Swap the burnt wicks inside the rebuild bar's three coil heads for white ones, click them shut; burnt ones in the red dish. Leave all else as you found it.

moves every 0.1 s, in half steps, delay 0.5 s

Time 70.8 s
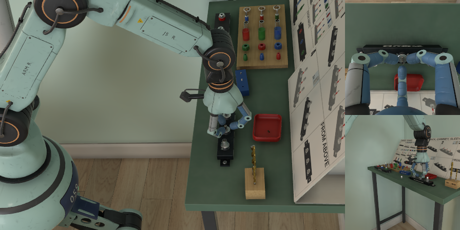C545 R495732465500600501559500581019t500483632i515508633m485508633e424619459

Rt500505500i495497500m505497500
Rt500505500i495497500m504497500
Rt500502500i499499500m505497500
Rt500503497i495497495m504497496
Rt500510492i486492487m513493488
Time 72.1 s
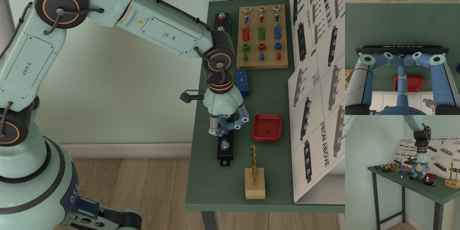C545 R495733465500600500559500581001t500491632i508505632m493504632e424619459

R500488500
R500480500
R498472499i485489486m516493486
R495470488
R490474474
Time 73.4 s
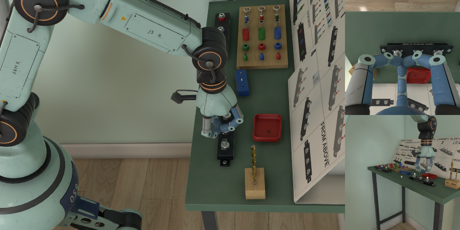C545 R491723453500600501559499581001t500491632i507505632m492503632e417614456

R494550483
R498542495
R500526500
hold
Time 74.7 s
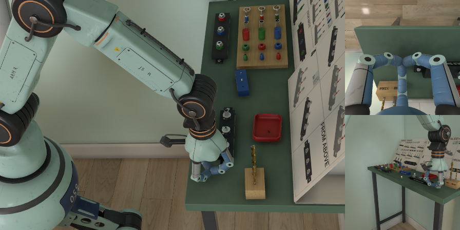C545 R483737434500600501559499581001t500491632i507505632m493504632e419616448

Ri485486485m518494485
Rt500511492i487490489m515494489
Rt500504498i495496497m506498497
R500500500t500499500i501500500m499500500
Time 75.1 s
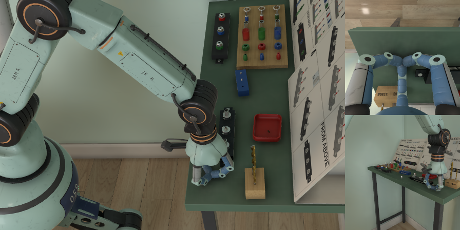C545 R483740434500600501559499581001t500491632i507505632m493504632e421617448

Rt500497500i503502500m497501500
Rt500495500i504503500m496502500
Rt500494500i505503500m495504500
Rt500496500i504502500m496503500
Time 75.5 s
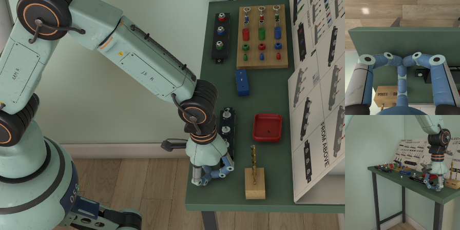C545 R483740434500600501559499581001t500491632i507505632m493504632e421617448

Ri502500500
hold
hold
hold
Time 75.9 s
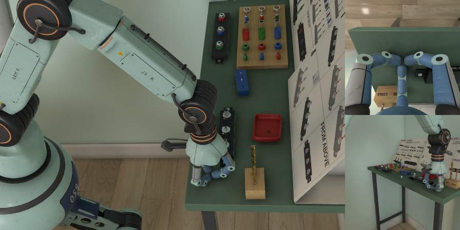C545 R483740434500600501559499581009t500487632i511507633m489505632e421617448

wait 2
R500490500
R500480500
R500464500
R501452503
R503446511
R509446525
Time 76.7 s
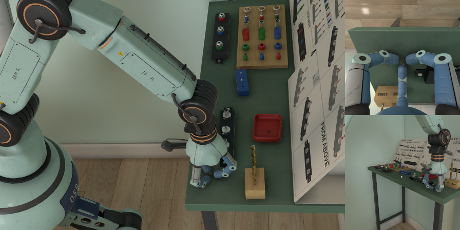C545 R483740434500600501559499581016t500484632i514508633m486508632e421617448

R518458549
R526472567
R531488577
R532498582
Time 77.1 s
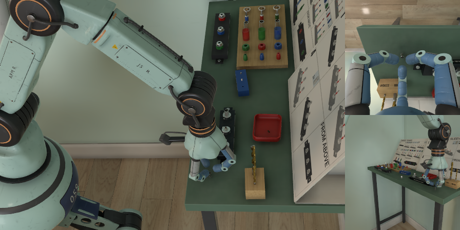C545 R483733434500600501559499581016t500484632i514508633m486508632e417615449

R533506580
R530510574
R522520556
R513528535
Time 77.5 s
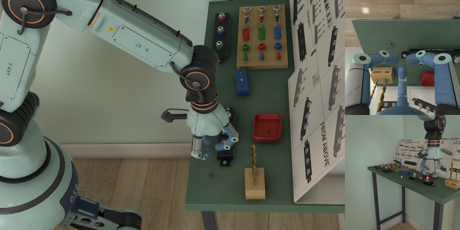C545 R486723443500600500559500581016t500484632i514508633m486508632e414612452

R506532517
R503530504
R500524500
R500514500
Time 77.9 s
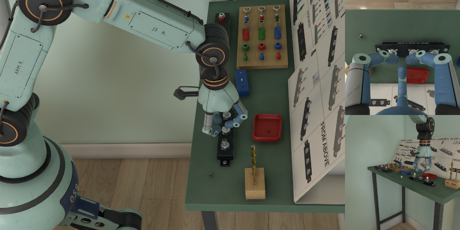C545 R493724460500600500559500581016t500484632i514508633m486508632e419616458

R500506500
hold
Rt500505500i496498500m504498500
hold
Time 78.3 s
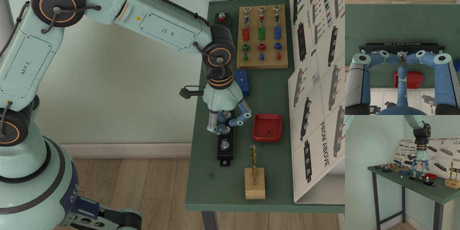C545 R495731465500600500559500581016t500484632i514508633m486508632e424619459

Rt500505500i496497500m504498500
Rt500504500i496497500m504498500
Rt500504500i496497500m504498500
Rt500504500i495498500m504498500
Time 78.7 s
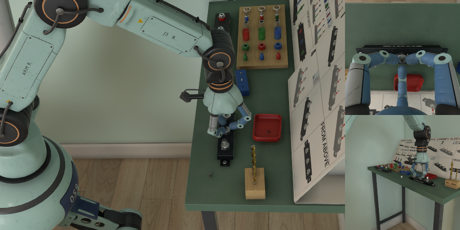C545 R495732465500600500559500581015t500484632i513508633m486508632e424619459

Rt500504500i496498500m504497500
R500502500t500501499i498499498m502499498
Rt500502497i495497495m504497496
hold
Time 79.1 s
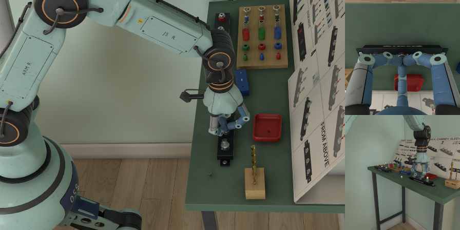C545 R495732465500600500559500581003t500491632i508504633m491505633e424619459

hold
hold
R501498498i496498497
R500496500m503498498
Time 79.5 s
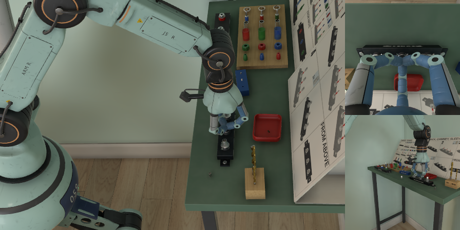C545 R495732465500600500559500581000t500493633i507504633m493504633e424619459

R500494500
R500490500i495497496m504498497
R500480500t500503498m505498496
R500474500
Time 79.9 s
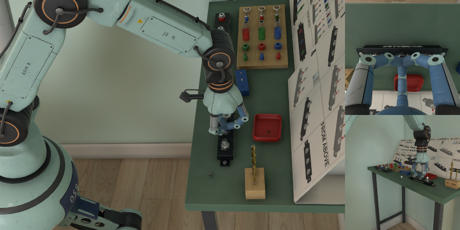C545 R495732465500600500559500581000t500493632i506503632m493504632e424619459

R500482500
hold
hold
R513488501
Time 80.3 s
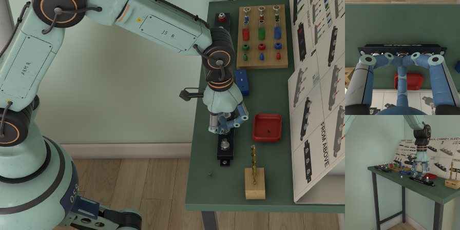C545 R495731465500600500559500581000t500493632i506503632m493503632e424619459

R531474501
R557476504
R578488504
R588504506t500504498i494496495m506497496
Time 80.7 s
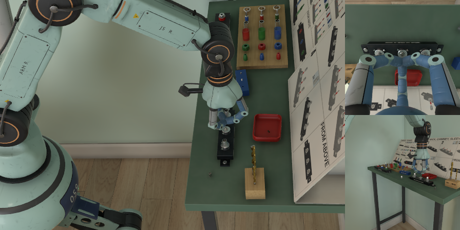C545 R495727465500600500559500581000t500493631i506503632m493504632e422617459

R584518506i493496494m506497495
R566538505t500505497i492495493m507496494
R542550503m508496494
R521536500
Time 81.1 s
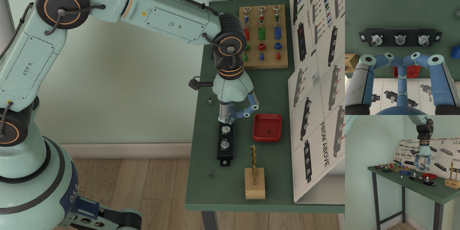C545 R504723466500600500559500581000t500493631i506503632m494504632e425620460

R505512498t500504498i493496494m506496495
Rt500503498i494496495m505497496
hold
R500502500
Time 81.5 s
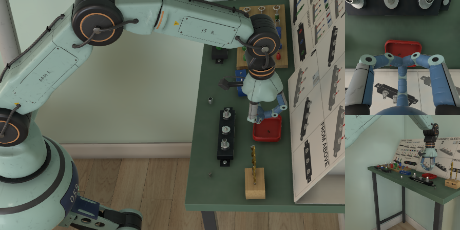C545 R520729467499600500559500581000t500493632i506503632m494504632e438633461

R500512500
R499522502
R500522500
R500514500t500502499i496497496m504498497
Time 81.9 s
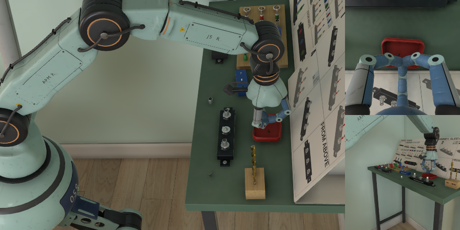C545 R522732466500600500559500581000t500493632i506503632m494504632e441637461

R500506500t500501500i498499499m501499499
Rt500499500i501501500m499501500
Rt500496500i503502500m497502500
Rt500494500i505503500m495503500
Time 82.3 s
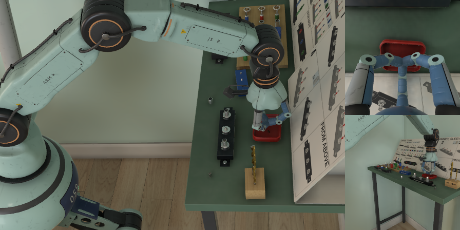C545 R522735467500600500559500581000t500493632i506503632m494504632e442637461

Rt500493500i507504500m494503500
Rt500495500i505503500
Rt500497501
Rm499501501
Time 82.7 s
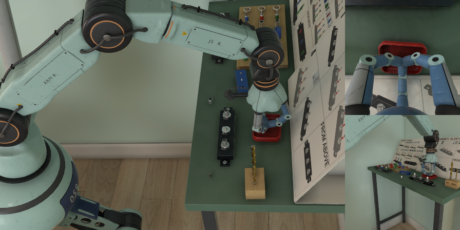C545 R522736467500600500559500581000t500493631i507504632m493504632e442638461

hold
hold
R500494500
R500488500
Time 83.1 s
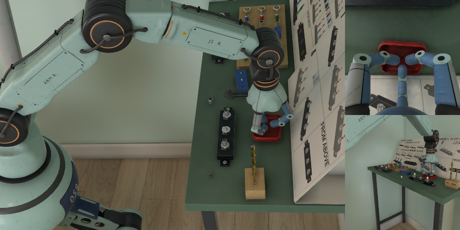C545 R522736467500600500559500581014t500485632i513507632m487507632e442638461

R500478500
R499468502500498500500
R495454513500488500500
R492446530500478500500
R486456554500474500500
R481474574500472500500
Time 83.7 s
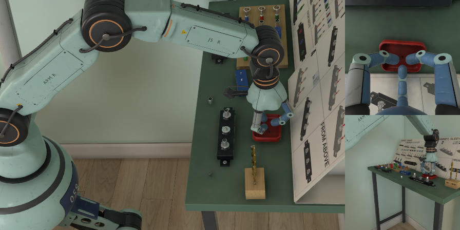C545 R522734467500600500559500581016t500484633i514508632m487508633e442638461

R476488588500472500500
R475496594499472502500
R475498594499472502500
R475502594500472500500
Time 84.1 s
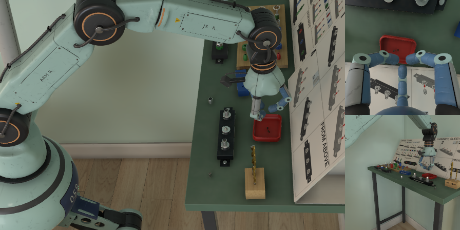C545 R520724471501600501550499587016t500484633i514508632m487508633e439634462

R477508590501474498500
R478518581500474500500
R483532564502472501500
R491542541502474501500
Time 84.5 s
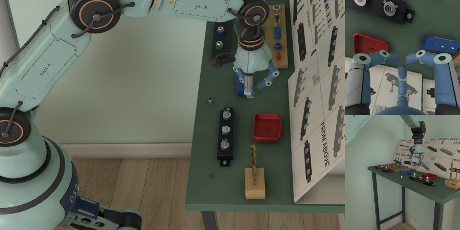C545 R515722490500600500531500595016t500484633i514508632m487508633e436631469

R496530519502484501500
R497512505500494500500
hold
hold
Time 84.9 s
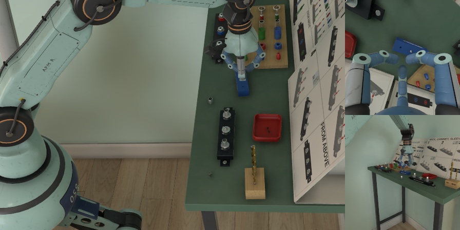C545 R510725509500600499511500599016t500484633i514508632m487508633e434631477

R501514498
R502526497
R501524498
R500516500
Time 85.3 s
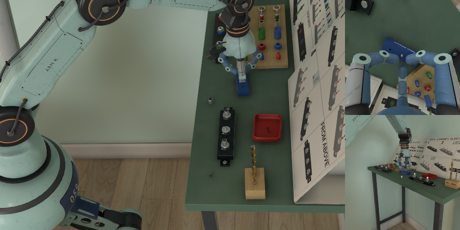C545 R509730512500600500500500600016t500484633i514508632m487508633e435634480

R500508500
hold
Rt500505500i496498500m504497500
hold
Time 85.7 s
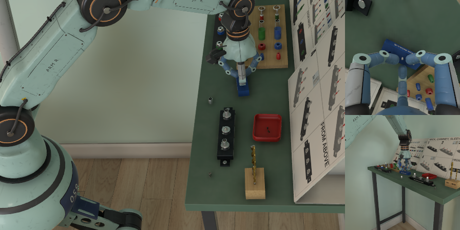C545 R509733512500600500500500600016t500484633i514508632m487508633e436635480

Rt500505500i496498500m505497500
Rt500505500i496498500m505497500
Rt500505500i496498500m505497500
Rt500505500i496498500m505497499
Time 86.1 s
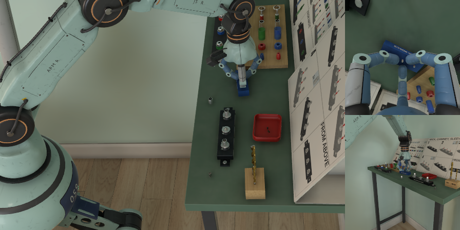C545 R510735512500600500500500600015t500484633i514508632m487508633e437635480

Ri496497500
Rt500501498i498498498m503498497
R500502500t500503497i495497495m505497495
hold
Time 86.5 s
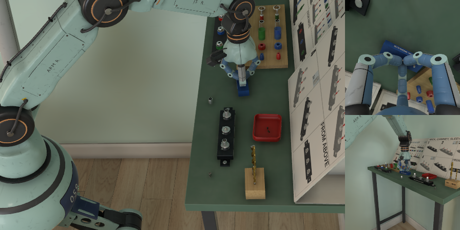C545 R509735512500600500500500600002t500491633i509505633m493504633e437635480

Rt500504498i494497496m506497496
Rt500505497i493496495m507497495
Rm508496495
hold
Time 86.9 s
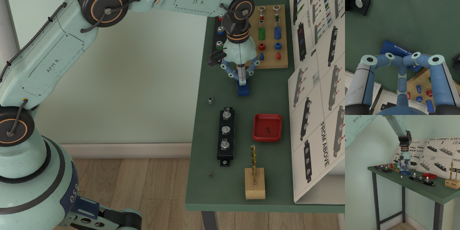C545 R509734512500600500500500600000t500493633i507504633m494503633e437635480

hold
R500500500t500506496i491495493m509495493
R500498500t500505497i493496494m508496494
R500494500
